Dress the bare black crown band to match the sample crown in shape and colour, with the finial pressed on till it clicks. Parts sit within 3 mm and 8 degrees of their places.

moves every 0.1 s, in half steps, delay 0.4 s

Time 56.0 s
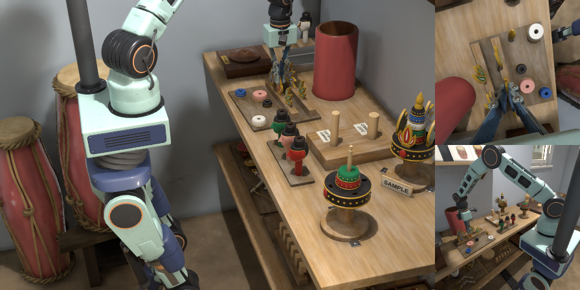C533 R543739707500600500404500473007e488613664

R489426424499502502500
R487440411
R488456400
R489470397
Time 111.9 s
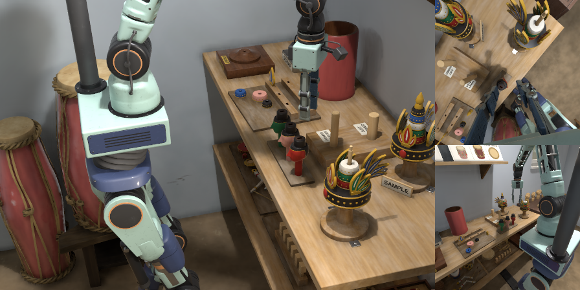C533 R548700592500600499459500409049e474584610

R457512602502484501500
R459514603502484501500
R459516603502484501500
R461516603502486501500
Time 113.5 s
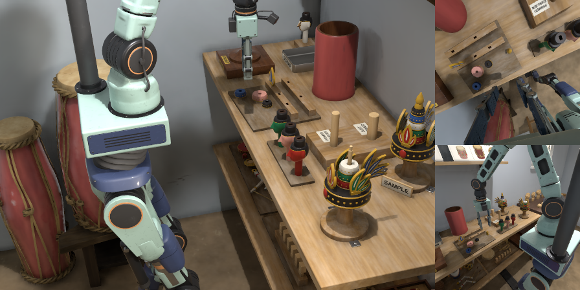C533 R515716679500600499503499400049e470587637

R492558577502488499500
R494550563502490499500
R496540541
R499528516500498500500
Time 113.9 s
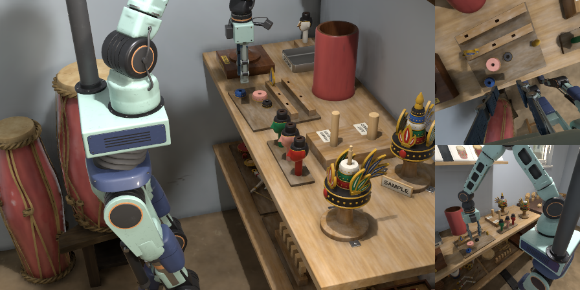C533 R512732702499600499514499401049e478598653

R501514504
hold
R502500501502500499500
hold
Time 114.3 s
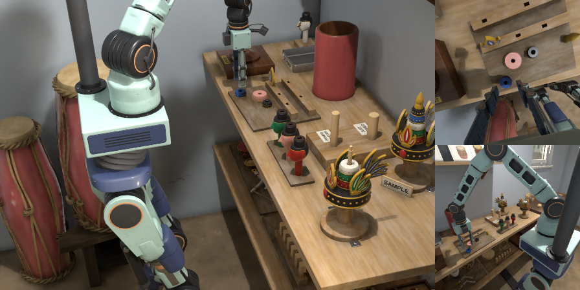C533 R510742716500600499521499402049e481608665

hold
hold
hold
R500518500
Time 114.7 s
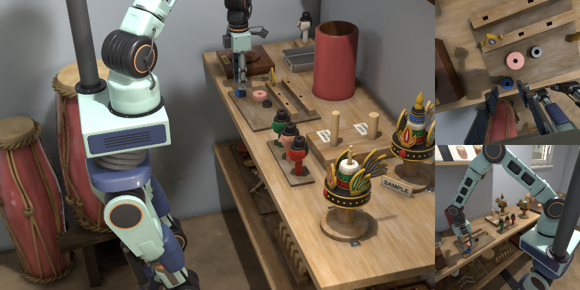C533 R511745717500600499521499402049e481610666

R500536500
R500542500
R500536500
R498520499
R500506500
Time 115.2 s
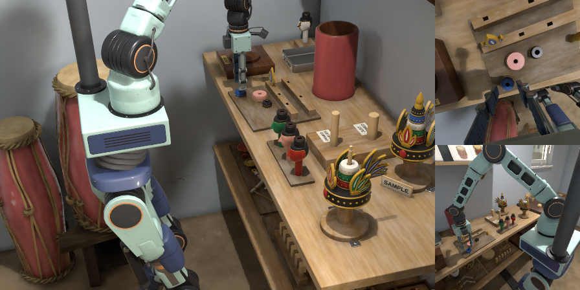C533 R511747717500600500521500402049e482610666

hold
R500500500500500500460
R500500500500500500460
R500500500500500500460
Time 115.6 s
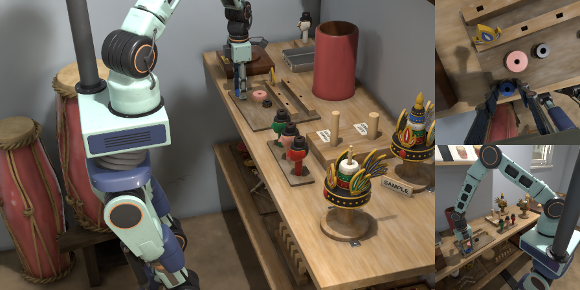C533 R511754717500600500521500402049e483615669

R500500500500500500460
hold
hold
hold
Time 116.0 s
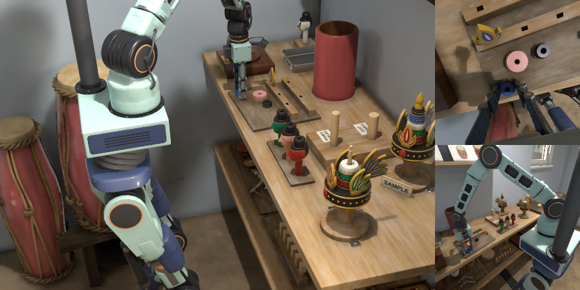C533 R511754717500600500521500402039e483615669

hold
R501476498
R502448494
R506424479500502500500
R512414460500506500500
R520416441499508502500
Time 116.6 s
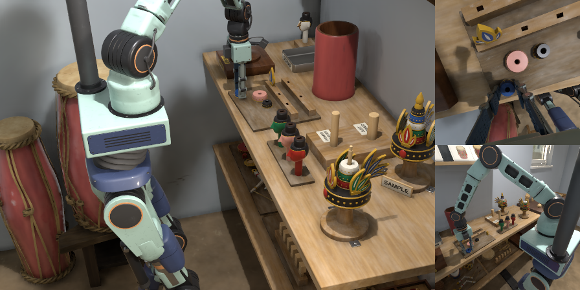C533 R511754717500600500521500402038e483615669

R526428426498510501500
R530442415498512501500
R531450409498512501500
R533456405499512502500
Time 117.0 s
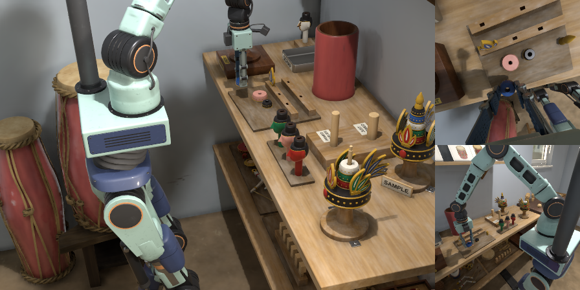C533 R512739712501600500519500402038e480604661

R536462402500514500500
R534468400498514499500
R534472400498512499500
R536476400498512501500
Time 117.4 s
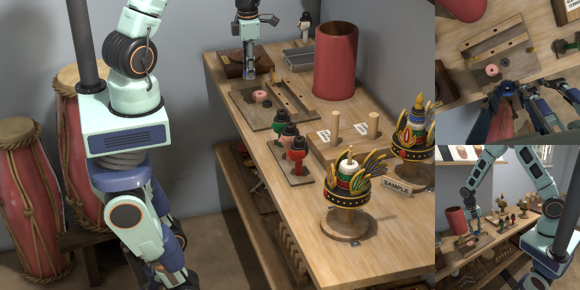C533 R518725694500600500511500401038e477593646

R535478398498514501500
R535478398498514499500
R535478398500514500500
R535478398500514500500
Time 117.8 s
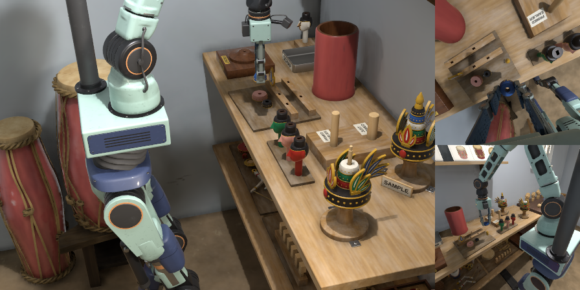C533 R526717672500600500501500400038e473587633

R537480398498514499500
R537480398498514499500
R537478398498514501500
R535478396498514499500
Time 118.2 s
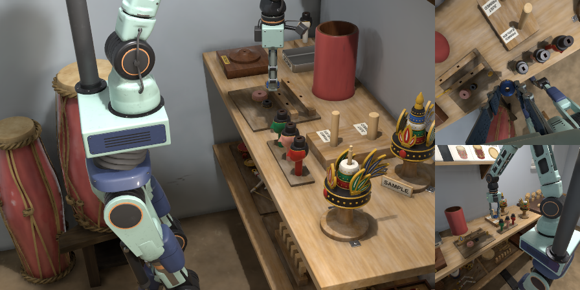C533 R532713652500600500492500400038e472584624

R535480398498514499500
R535478398498514499500
R535478398498512499500
R535478398500512500500
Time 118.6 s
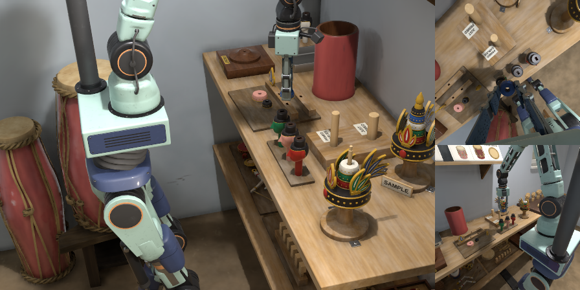C533 R540708630500600500481500402038e472584618

R535478396500514500500
R537480398498514499500
R534480400498514499500
R535480398498514499500
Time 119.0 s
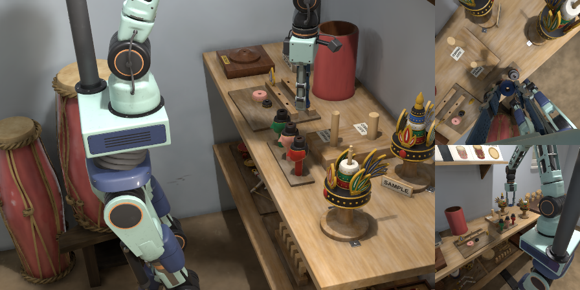C533 R549703604500600500470500405038e475585612

R535480396498514499500
R537482396498514499500
R537484398499514498500
R531488411501512498500
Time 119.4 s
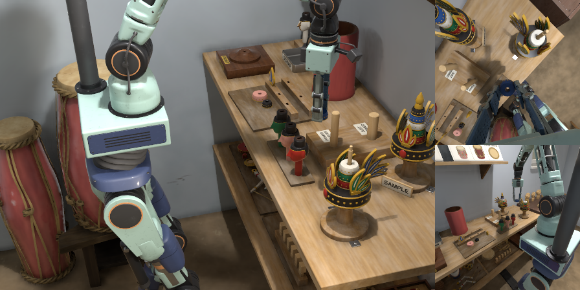C533 R556698584499600500461500408038e482588606

R524492428500508500500
R515504457498506499500
R508512479
R502510492
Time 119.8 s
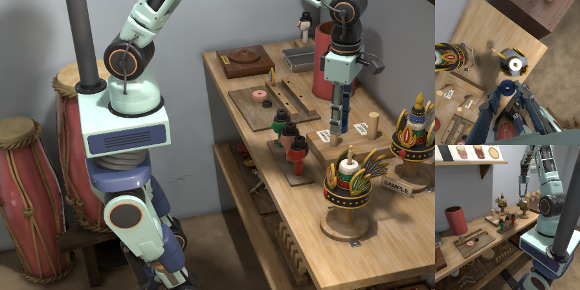C533 R564694558499600500450500413038e491595597

R501504498
hold
hold
hold
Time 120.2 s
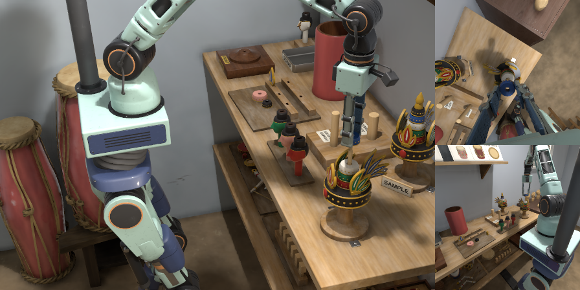C533 R568694548499600500446500416038e496601592

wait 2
R500510500
R500520500
R500526500
R499526502
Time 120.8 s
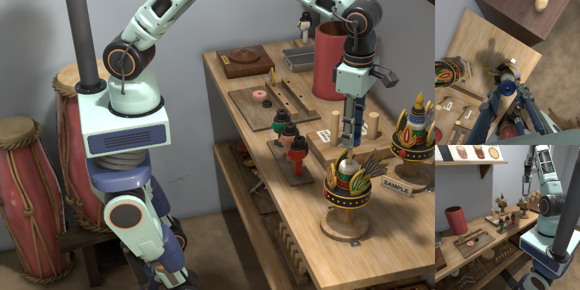C533 R568695547499600500446500416038e496601592

R500530500
R500534500
R500534500
R500530500
